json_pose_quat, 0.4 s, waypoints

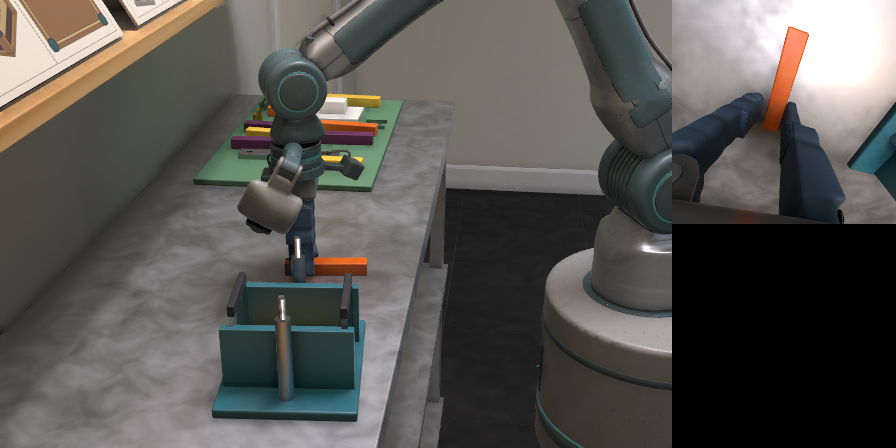R 425 327 17, -1 -1 -100, -40 92 -1, 27. Base. Camera -118 1296 574, 41 -81 -41, -90 -44 -2
{"arm": {"position": [0.425, 0.327, 0.017], "rotation": [0.006, 0.205, -0.979, 0.004], "gripper": 0.027}, "base": [0.000, 0.000, 0.000]}

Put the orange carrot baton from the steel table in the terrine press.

{"arm": {"position": [0.425, 0.328, 0.015], "rotation": [0.002, 0.205, -0.979, 0.007], "gripper": 0.012}}
